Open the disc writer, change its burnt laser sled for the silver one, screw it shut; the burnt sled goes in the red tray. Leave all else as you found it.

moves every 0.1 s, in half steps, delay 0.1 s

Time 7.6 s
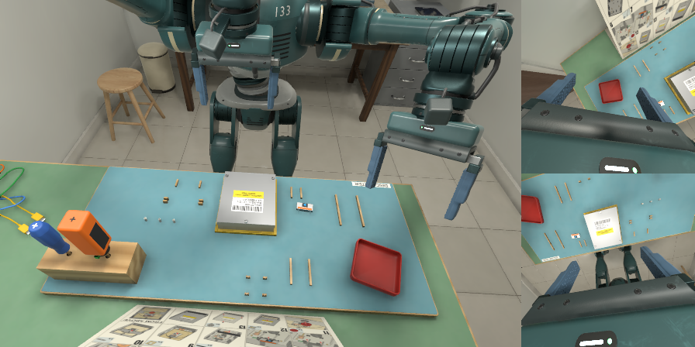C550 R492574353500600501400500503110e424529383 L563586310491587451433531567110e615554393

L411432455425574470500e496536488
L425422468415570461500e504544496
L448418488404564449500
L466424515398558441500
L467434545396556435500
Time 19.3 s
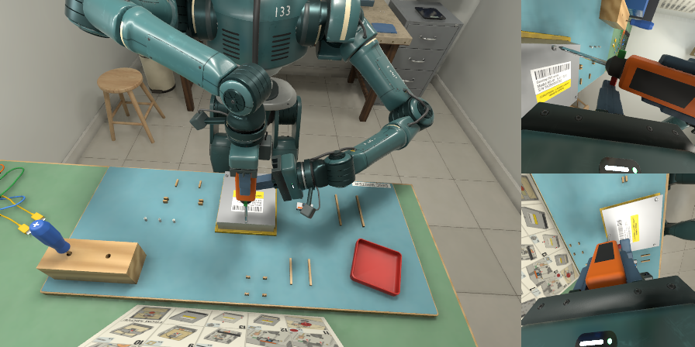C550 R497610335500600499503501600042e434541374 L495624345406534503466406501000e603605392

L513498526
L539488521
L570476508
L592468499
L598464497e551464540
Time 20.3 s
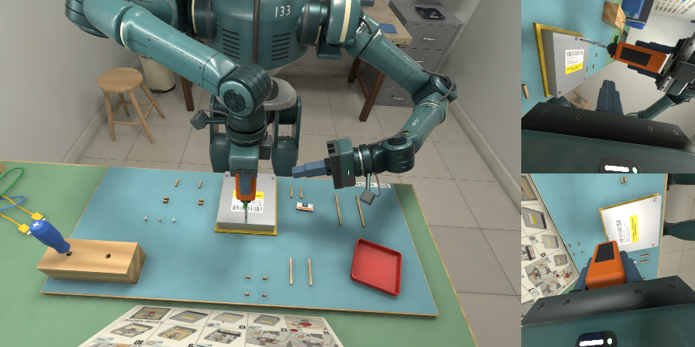C550 R497610336500600500503500600042e434541374 L524614348406534503466406501000e620596407

L504498500
hold
hold
R500500500
R500506500
R500512502
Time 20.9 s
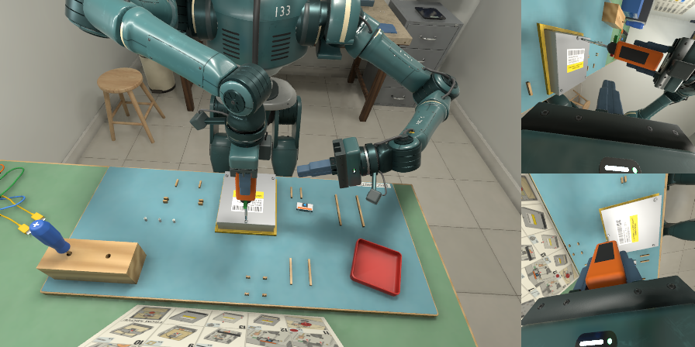C550 R497610336500600500503500600042e434541374 L526613348406534503466406501000e621596407

R500514502
R500512500
R500512500
R500514500
R500516500
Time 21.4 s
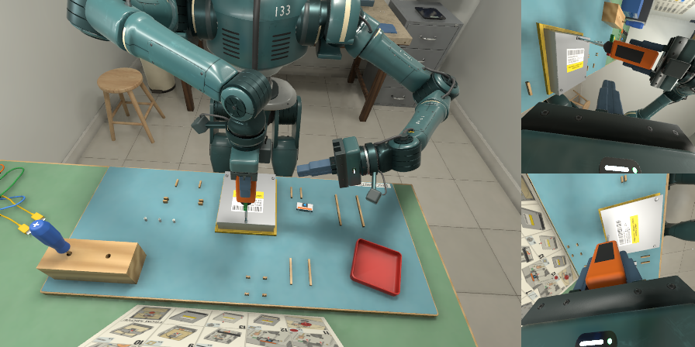C550 R497613336500600499503501600042e434542374 L526613348406534503466406501000e621596407

hold
R500518498
hold
hold
hold
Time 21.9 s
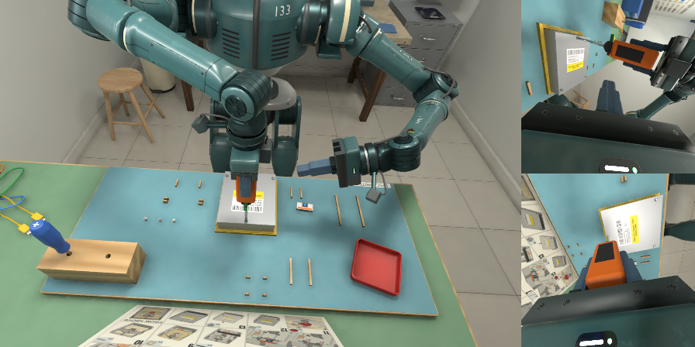C550 R497613336499600500503500600042e434542374 L526613348406534503466406501000e621596407

hold
hold
hold
hold
hold
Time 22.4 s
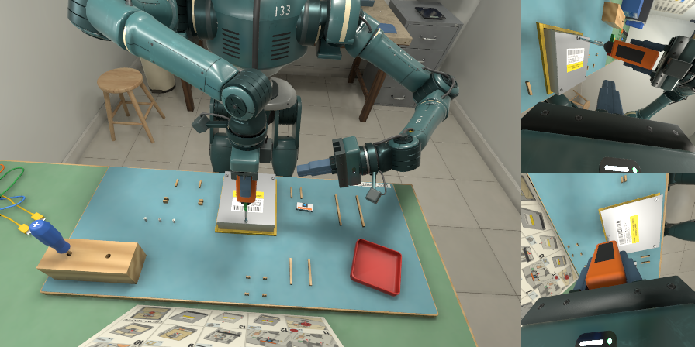C550 R497612336499600500503500600042e434542374 L526613348406534503466406501000e621596407

R500518500
hold
R500518498
hold
R498518498 L500502498
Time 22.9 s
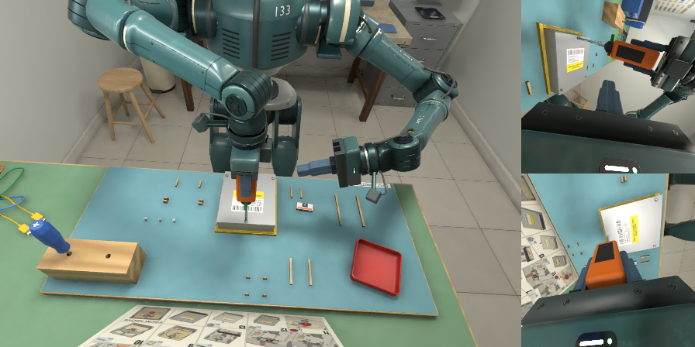C550 R497612336499600499503501600042e434542374 L526613348406534503466406501000e621596407

R500516500
hold
hold
hold
hold
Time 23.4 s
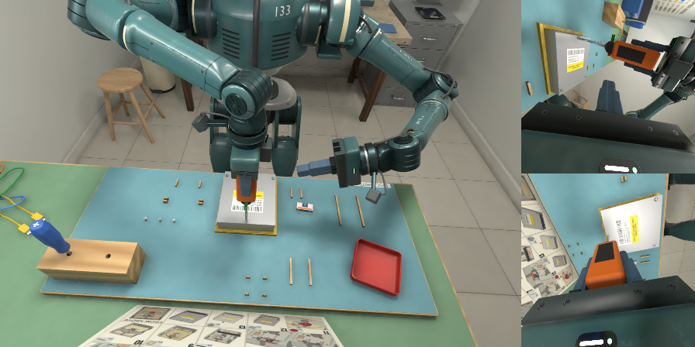C550 R497612336499600499503501600042e434542374 L526613348406534503466406501000e621596407

hold
hold
hold
R498516498
hold
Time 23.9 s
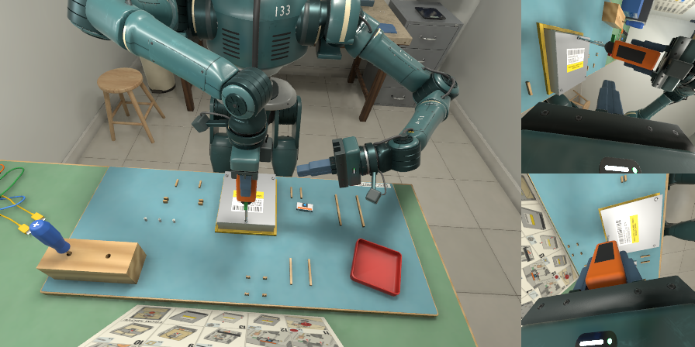C550 R497612336500600499503501600042e434542374 L526613348406534503466406501000e621596407

hold
R500518500
hold
hold
hold
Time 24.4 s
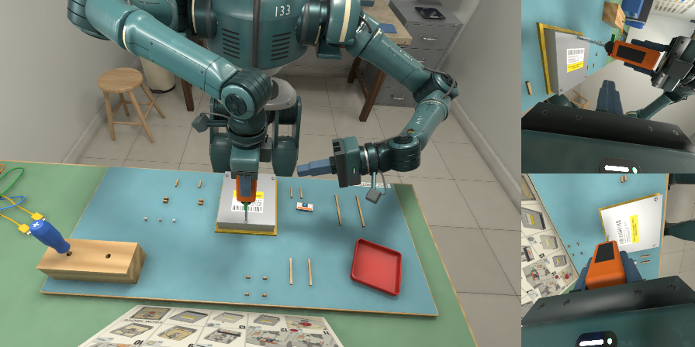C550 R497612336500600499503501600042e434542374 L526613348406534503466406501000e621596407

hold
R498516500
hold
hold
hold
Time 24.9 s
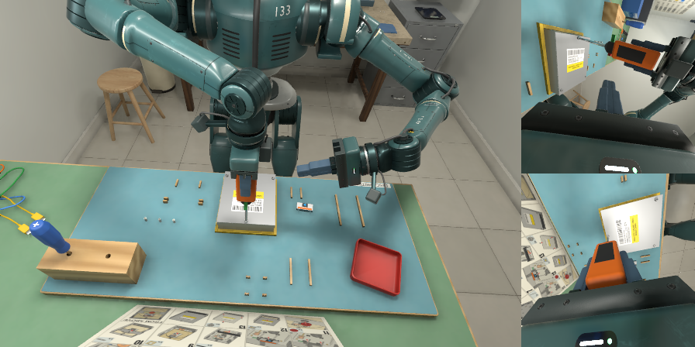C550 R497612336500600499503501600042e434542374 L526613348406534503466406501000e621596407

hold
hold
hold
hold
hold
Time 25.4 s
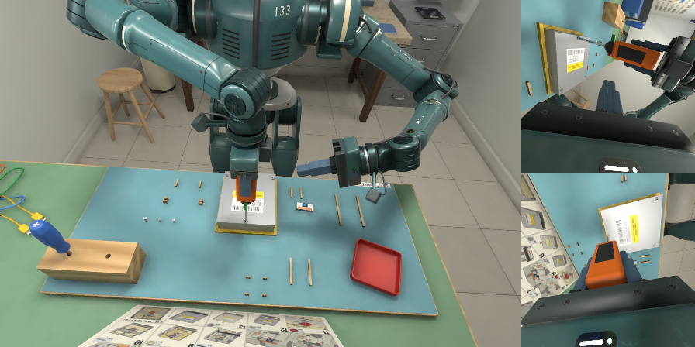C550 R497612336500600499503501600042e434542374 L526613348406534503466406501000e621596407

R500496500
R502480504
R513472526
R528476555
R541490579
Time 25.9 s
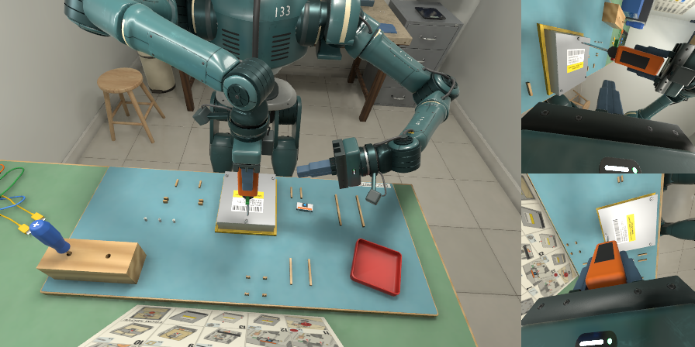C550 R498609338500600500503500600042e434540375 L526613347406534503466406501000e621596407

R547500593
R549504596
R547504593e532478509
R541504581e532480509
R534502567e530484507
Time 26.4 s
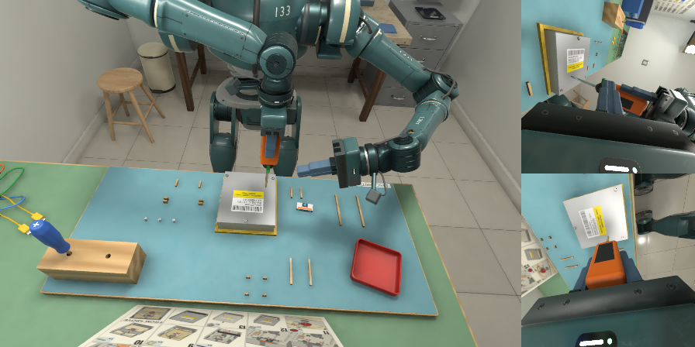C550 R510609361500600499503501600042e439534377 L526613348406534503466406501000e621596407

R524500547
R513500528
R504500512
R502500504
hold
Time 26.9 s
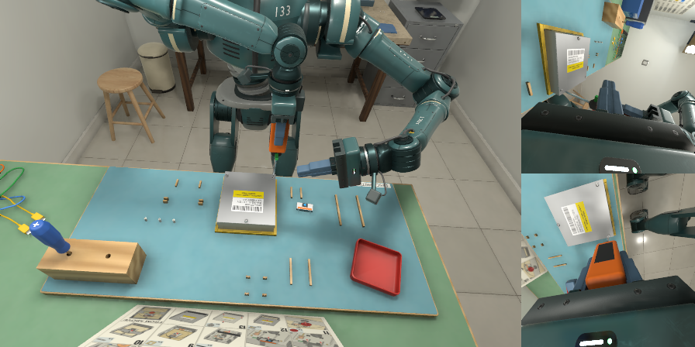C550 R515609372500600499503501600042e443532378 L526613348406534503466406501000e621596407

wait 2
R500502502
R500506502
R502510502
R502512502
R500514500
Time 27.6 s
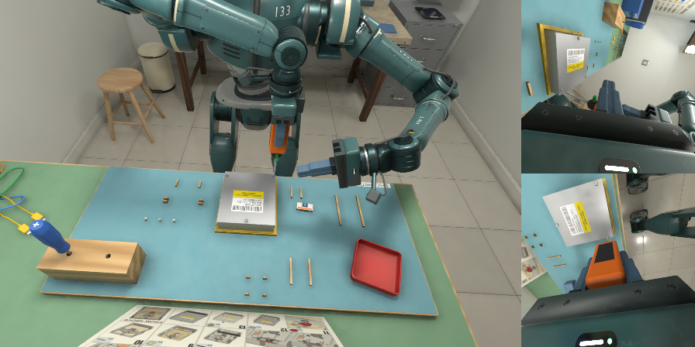C550 R516611372500600500502500600042e444533378 L526613348406534503466406501000e621596407

R498514500
R500514500
hold
R500514500502500500500
hold
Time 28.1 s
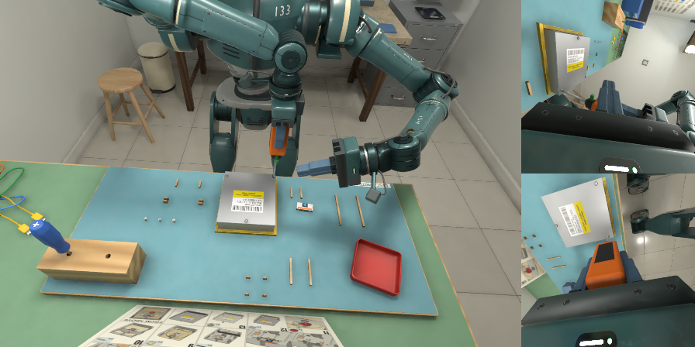C550 R516612372500600499503501600042e445533377 L526613348406534503466406501000e621596407

hold
hold
hold
hold
hold
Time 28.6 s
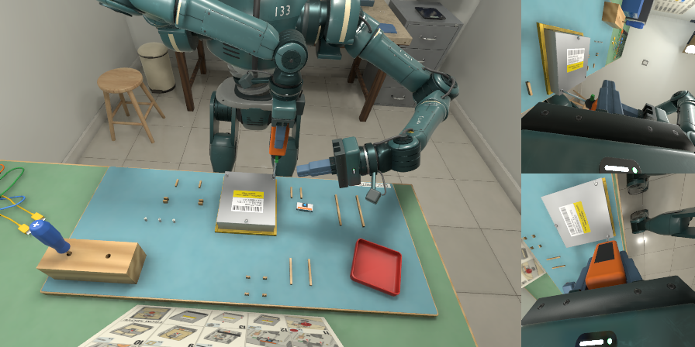C550 R516612372499600499503501600042e445533377 L526613348406534503466406501000e621596407

hold
hold
hold
R500516500
R500514500
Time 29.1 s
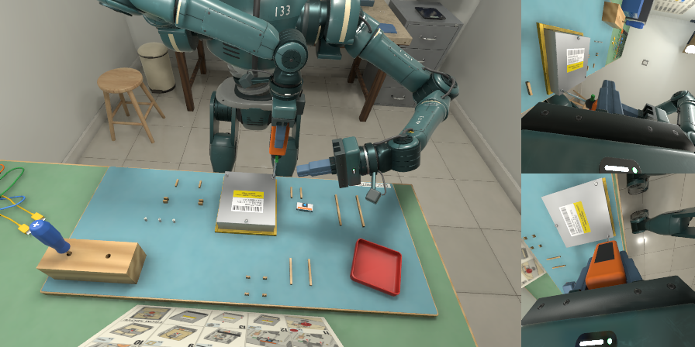C550 R516612372499600499503501600042e445533377 L526613348406534503466406501000e621596407

hold
hold
R500514500
hold
R500514500
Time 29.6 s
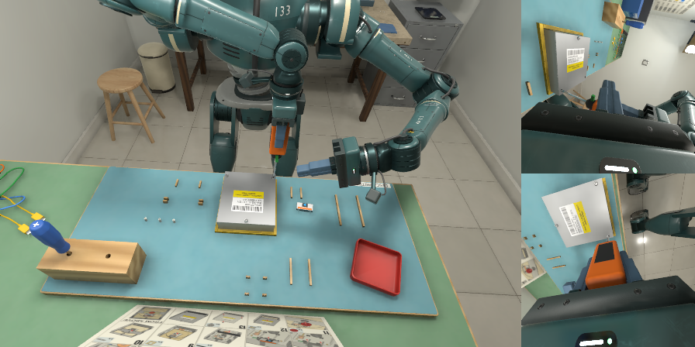C550 R516612372499600499503501600042e445533377 L526613348406534503466406501000e621596407

hold
hold
R498514502
hold
hold
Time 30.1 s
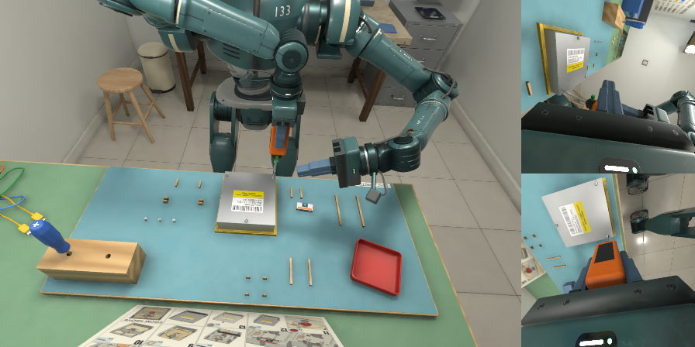C550 R516612372499600499503501600042e445533377 L526613348406534503466406501000e621596407

hold
R500514500
hold
hold
hold
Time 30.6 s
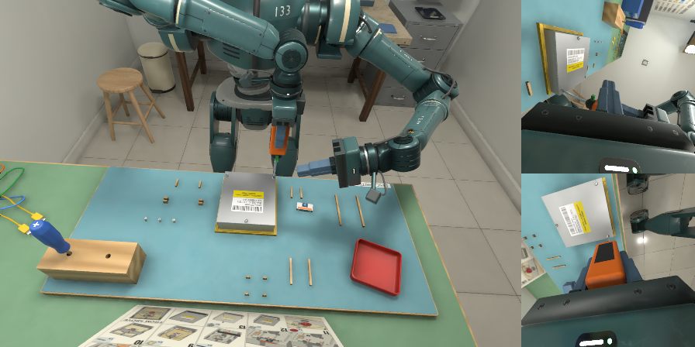C550 R516612372499600499503501600042e445533377 L526613348406534503466406501000e621596407

hold
hold
hold
hold
hold
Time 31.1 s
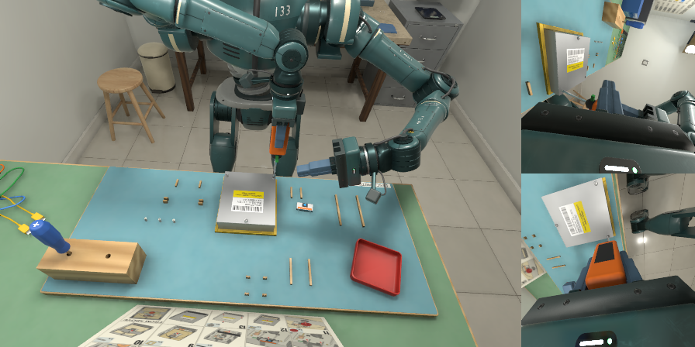C550 R516612372499600499503501600042e445533377 L526613348406534503466406501000e621596407

hold
hold
hold
hold
hold
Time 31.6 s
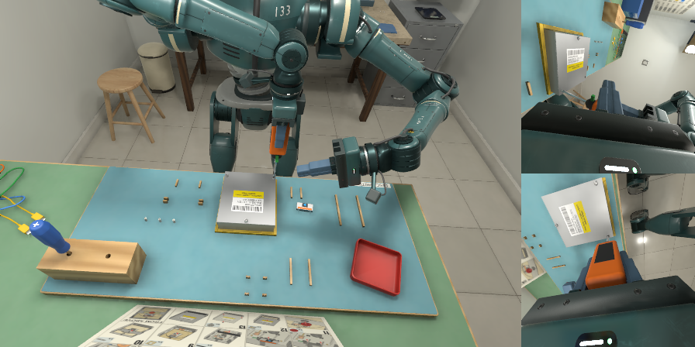C550 R516612372500600499503501600042e445533377 L526613348406534503466406501000e621596407

hold
R498496500
R494482502
R476474501
R450478504
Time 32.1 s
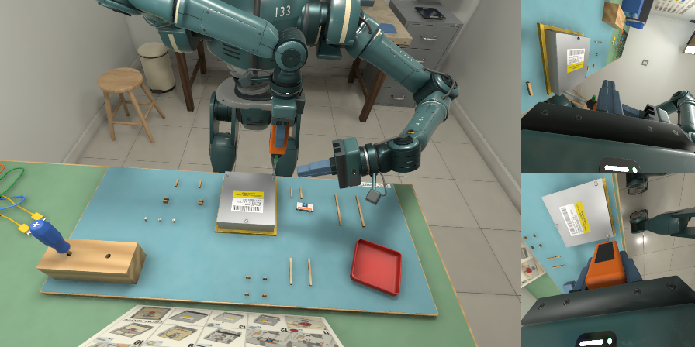C550 R515610372500600500503500600042e444533378 L526613348406534503466406501000e621596407

R426490502
R410500503
R408504503
R410502503e415500525
R424502504e429500526
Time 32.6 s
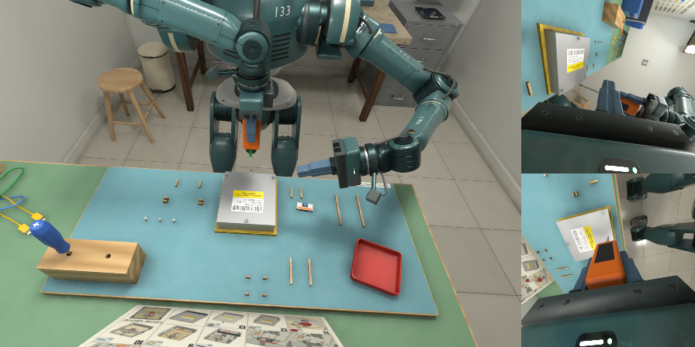C550 R499608373500600500503500600042e425531381 L526613348406534503466406501000e621596407

R442502504e445502522
R462500501e464502515
R476500501e478500511
R488500500
hold
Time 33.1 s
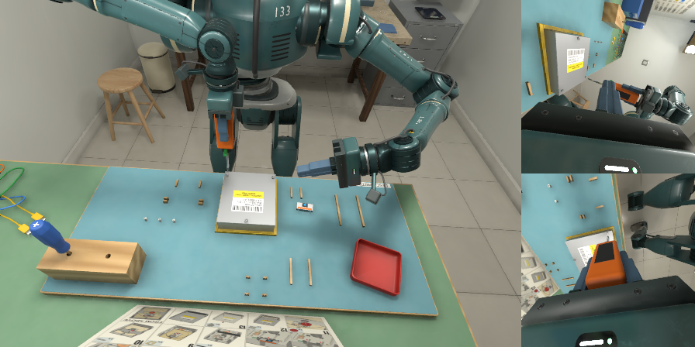C550 R482609373500600500503500600042e412532386 L526613348406534503466406501000e621596407

hold
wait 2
R500500498
R500506498
R500512498
R500514498
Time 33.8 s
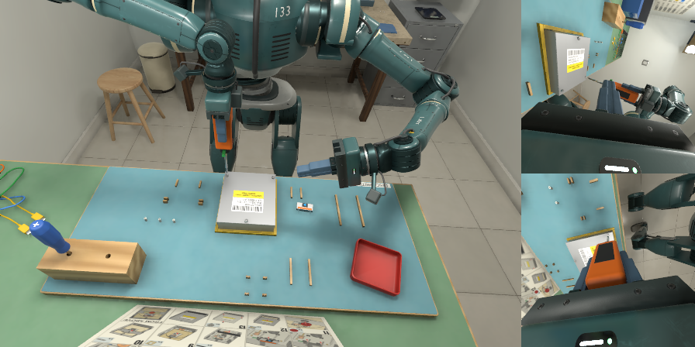C550 R482610373500600500503500600042e411532386 L526613348406534503466406501000e621596407

R500512500
R500512500
R500514500
R500516500
hold
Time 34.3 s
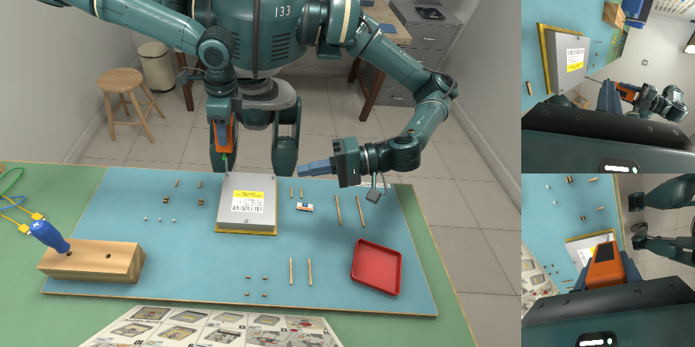C550 R482612373499600500503500600042e412533385 L526613348406534503466406501000e621596407

R500514498
hold
hold
R498514500
hold
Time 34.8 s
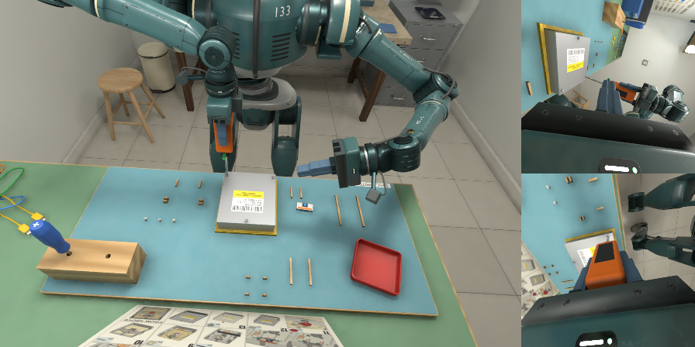C550 R482612373499600500503500600042e412533384 L526613348406534503466406501000e621596407

hold
hold
hold
hold
hold
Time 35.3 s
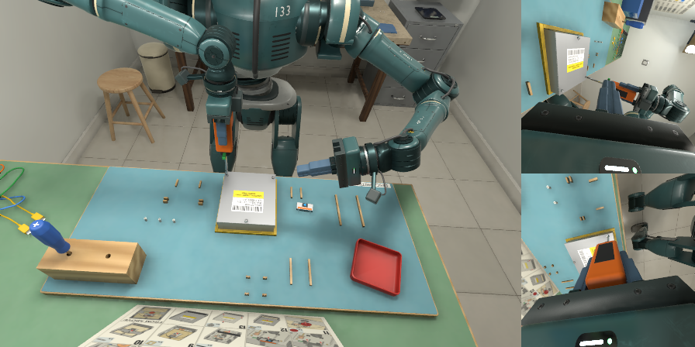C550 R482612373499600500503500600042e412533385 L526613348406534503466406501000e621596407

hold
R500514498
hold
hold
hold
